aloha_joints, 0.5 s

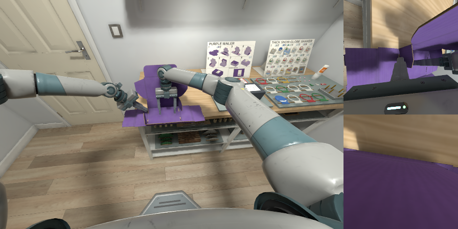R joints 78 10 -86 63 89 -95 53, 655 -29 817, -24 0 -97, 1 -100 0, 88. L joints 99 37 -126 96 116 -25 53, 672 118 837, 20 -55 -81, 20 -79 59, 0. Torso joints 666. Base. Head -6 49. Camera 129 -7 1389, 66 -6 -75, -10 -100 0
[1.729, 0.651, -2.206, 1.673, 2.027, -0.437, 0.932, 0.00, 1.361, 0.166, -1.494, 1.095, 1.561, -1.660, 0.922, 0.69, 0.666, 0.000, 0.000, 0.000, -0.098, 0.851]

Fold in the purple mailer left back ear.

[1.694, 0.551, -2.167, 1.587, 2.035, -0.451, 0.964, 0.00, 1.342, 0.159, -1.504, 1.079, 1.550, -1.643, 0.904, 0.69, 0.665, 0.000, 0.000, 0.000, -0.095, 0.850]
